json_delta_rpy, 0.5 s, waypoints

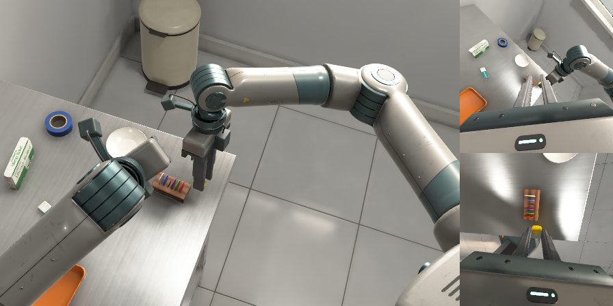R 598 -53 55, -16 12 -98, 45 -88 -18, 27. L 583 102 302, 51 -46 -72, -12 -87 47, 22. Camera 121 345 1132, 39 -38 -84, -58 -81 10

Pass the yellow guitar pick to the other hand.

{"right": {"position": {"x": 33.5, "y": 41.8, "z": 82.7}, "rotation": {"roll": 30.5, "pitch": 4.8, "yaw": -7.6}, "grip": 0.20}, "left": {"position": {"x": 6.0, "y": -40.2, "z": -95.5}, "rotation": {"roll": -3.2, "pitch": -12.7, "yaw": 8.2}}}
